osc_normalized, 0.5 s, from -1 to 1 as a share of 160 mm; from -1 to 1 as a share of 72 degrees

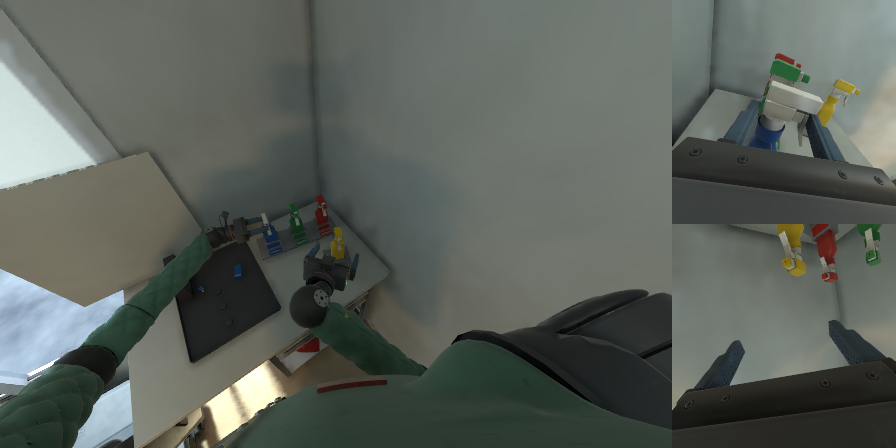R 491 -130 348, 77 -52 -36, 56 83 0, 110. L 834 90 178, 12 -99 -4, -98 -13 12, 60. Base. Camera 136 -20 901, 63 -19 -75, -29 -96 0

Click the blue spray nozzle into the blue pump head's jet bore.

[0.001, -0.002, -0.001, 0.000, 0.000, 0.000, -1.00, -0.040, 0.213, -0.006, 0.054, 0.000, 0.003, -0.34, 0.000, 0.000, 0.000]
